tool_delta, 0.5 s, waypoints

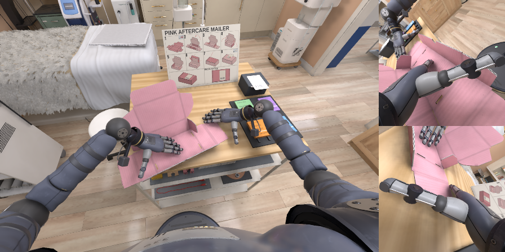R 173 628 450, -7 98 18, -97 -11 20, 96, tips 122 2 32, 25 145 95, 4 155 100, -18 145 97, -40 123 85. L -142 602 275, -12 99 -1, -98 -12 -15, 96, tips 122 -1 31, 18 -142 97, 1 -157 98, -18 -145 97, -39 -123 85. Base. Head -8 54. Camera 1481, 0 81 59, 100 0 0

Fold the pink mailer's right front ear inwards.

R556465493506498522500t500498499i508491510m504491509r500500499l500500500 L488508506496498522500t500500500i508499499m507496494r500500499
